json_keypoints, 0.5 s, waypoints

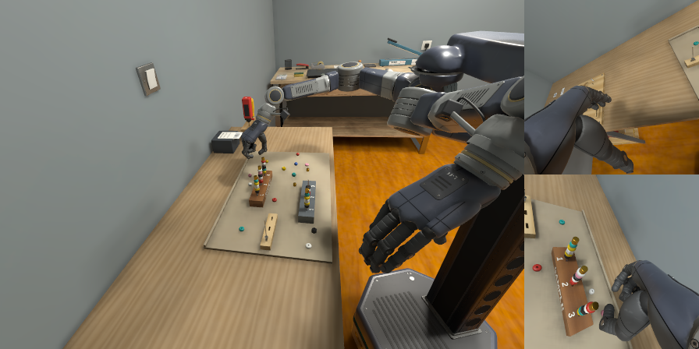R 598 -403 923, 0 1 -100, 91 41 0, 12, tips 18 28 106, 18 66 108, 6 43 74, -10 40 66, -21 39 59. L 442 229 1088, 0 0 -100, -100 0 0, 96, tips 15 12 123, 21 -106 124, 4 -106 125, -13 -107 122, -28 -104 102. Base. Camera 669 457 1402, -9 -83 -55, -98 15 -8
{"right": {"points": [599.0, -404.6, 1042.8, 583.7, -410.1, 922.8, 613.1, -396.8, 922.8], "thumb": [17.7, 27.6, 106.0], "index": [18.0, 66.5, 107.9], "middle": [6.2, 43.3, 74.1], "ring": [-10.0, 40.2, 66.1], "little": [-21.5, 38.9, 59.3]}, "left": {"points": [442.5, 229.2, 1208.2, 384.3, 229.4, 1088.3, 500.3, 229.4, 1088.2], "thumb": [15.1, 12.0, 123.1], "index": [21.1, -105.7, 124.2], "middle": [4.0, -106.2, 125.3], "ring": [-12.5, -106.9, 121.5], "little": [-28.1, -104.4, 102.2]}, "base": [0.0, 0.0, 0.000]}

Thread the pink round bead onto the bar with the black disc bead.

{"right": {"points": [630.3, -444.5, 962.3, 615.3, -449.1, 842.2, 645.4, -438.6, 842.3], "thumb": [17.7, 27.2, 106.0], "index": [18.0, 66.6, 108.0], "middle": [6.2, 43.3, 73.7], "ring": [-10.1, 40.3, 66.2], "little": [-21.1, 39.0, 58.8]}, "left": {"points": [442.6, 229.3, 1207.8, 384.2, 229.6, 1088.0, 500.2, 229.5, 1087.6]}}
